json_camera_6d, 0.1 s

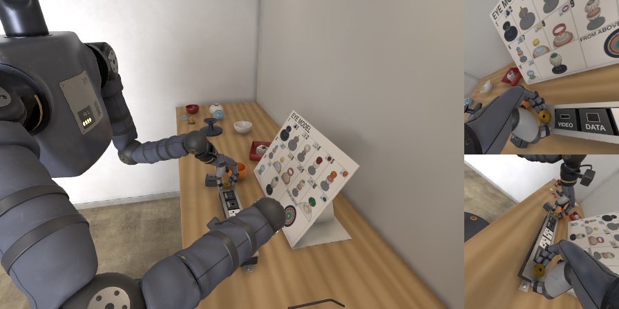R 38 242 694, 1 88 48, -15 -48 87, 35, tips 15 22 124, 24 71 125, 6 71 125, -10 41 65, -21 39 59. L -19 105 941, 1 88 48, -75 33 -57, 28, tips 15 -25 124, 24 -67 125, 6 -68 125, -10 -40 66, -21 -39 60. Base. Camera 610, -1 -87 -49
{"right": {"position": [0.038, 0.242, 0.694], "rotation": [-0.988, 0.080, -0.131, -0.153, -0.476, 0.866], "gripper": 0.035, "thumb": [0.015, 0.022, 0.124], "index": [0.024, 0.071, 0.125], "middle": [0.006, 0.071, 0.125], "ring": [-0.010, 0.041, 0.065], "little": [-0.021, 0.039, 0.059]}, "left": {"position": [-0.019, 0.105, 0.941], "rotation": [0.659, 0.357, -0.663, -0.752, 0.326, -0.572], "gripper": 0.028, "thumb": [0.015, -0.025, 0.124], "index": [0.024, -0.067, 0.125], "middle": [0.006, -0.068, 0.125], "ring": [-0.010, -0.040, 0.066], "little": [-0.021, -0.039, 0.060]}, "base": [0.000, 0.000, 0.000]}

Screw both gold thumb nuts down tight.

{"right": {"position": [0.038, 0.242, 0.695], "rotation": [-0.816, 0.286, -0.503, -0.578, -0.390, 0.717], "gripper": 0.025, "thumb": [0.015, 0.027, 0.124], "index": [0.023, 0.066, 0.125], "middle": [0.006, 0.067, 0.125], "ring": [-0.010, 0.040, 0.066], "little": [-0.021, 0.039, 0.059]}, "left": {"position": [-0.019, 0.106, 0.940], "rotation": [0.836, 0.263, -0.482, -0.549, 0.416, -0.725], "gripper": 0.023, "thumb": [0.015, -0.025, 0.125], "index": [0.024, -0.062, 0.125], "middle": [0.006, -0.063, 0.125], "ring": [-0.010, -0.040, 0.066], "little": [-0.021, -0.039, 0.060]}, "base": [0.000, 0.000, 0.000]}
